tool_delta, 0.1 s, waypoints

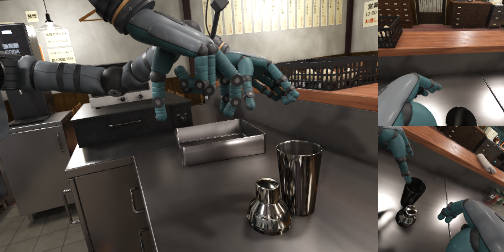R -1 66 331, 1 100 7, 100 0 -7, 79, tips 15 -1 124, 24 91 126, 6 95 125, -10 40 66, -21 39 59. L 159 92 471, 29 79 -54, -89 0 -46, 96, tips 15 12 123, 21 -102 125, 4 -107 125, -13 -107 121, -29 -104 102. Camera 316, -3 26 96, 99 12 0

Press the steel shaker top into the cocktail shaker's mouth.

R509524525498518517492t500505500i500497500m501497500r500500500l500500500 L460500522503522497500t500499500i500497499m500500500r500500500l500500500
